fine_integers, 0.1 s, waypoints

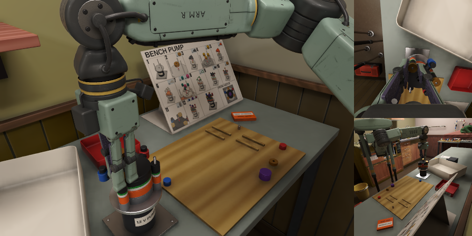R 540 332 960, 0 0 -100, 89 45 0, 21. Base. Camera 200 349 1237, 83 -31 -47, -36 -93 -2
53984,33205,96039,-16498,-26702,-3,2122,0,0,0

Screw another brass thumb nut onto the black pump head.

53976,33135,96156,-14958,-27595,1,3142,26,59,7
